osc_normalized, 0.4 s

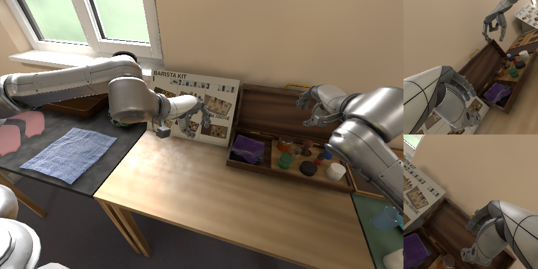R 659 -138 287, 43 12 -90, 86 24 44, 39, tips 14 23 134, 26 78 135, 7 78 135, -11 43 71. L 543 162 252, 29 -18 -94, -81 48 -34, 33, tips 15 -26 134, 26 -75 136, 7 -75 135, -11 -43 72. Base. Head 17 41. Camera 136 25 607, 71 22 -66, 29 -96 0

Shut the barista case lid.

[-0.002, -0.003, 0.133, 0.000, 0.000, 0.000, 0.25, 0.000, 0.000, 0.000, 0.000, 0.000, 0.000, 0.000, 0.000, 0.000, 0.000, 0.000, 0.000, 0.002, 0.001, 0.130, 0.000, 0.000, 0.000, 0.36, 0.000, 0.000, 0.000, 0.000, 0.000, 0.000, 0.000, 0.000, 0.000, 0.000, 0.000, 0.000, 0.000, 0.000, 0.000, 0.000, 0.000]
